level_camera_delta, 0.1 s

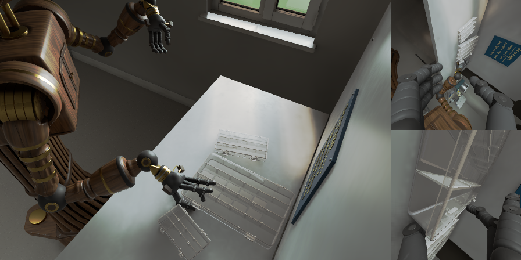R 6 908 458, 76 46 -45, 58 -80 16, 40, tips 0 -29 145, 23 96 134, 0 28 147, -23 96 135. L -140 654 1086, 33 55 -77, 55 -77 -32, 54, tips 0 37 145, 23 -35 146, 0 -35 146, -23 -35 146. Camera 945, 0 75 67, 100 0 0

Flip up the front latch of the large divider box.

R502501501499498502479t500504500i500506495m500495500r500506495 L500500500500500500501t500500500i500500500m500500500r500500500
